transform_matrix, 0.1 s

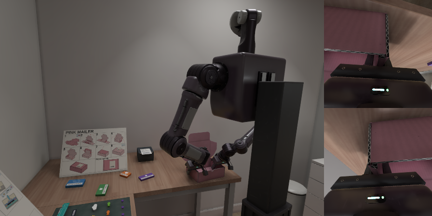R 333 -155 21, 54 -5 -84, 9 100 1, 22. L 354 42 21, 54 -6 -84, 9 100 -1, 22. Base. Camera -472 677 602, 88 -45 -15, -45 -89 2
right matrix: -0.834 0.092 0.544 0.333 0.080 0.996 -0.046 -0.155 -0.546 0.005 -0.838 0.021; gripper: 0.022
left matrix: -0.834 0.091 0.544 0.354 0.071 0.996 -0.058 0.042 -0.547 -0.009 -0.837 0.021; gripper: 0.022
base: 0.000 0.000 0.000

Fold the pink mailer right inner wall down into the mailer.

right matrix: -0.818 0.091 0.568 0.333 0.074 0.996 -0.054 -0.155 -0.571 -0.002 -0.821 0.011
left matrix: -0.815 0.091 0.572 0.354 0.072 0.996 -0.055 0.042 -0.574 -0.003 -0.819 0.011
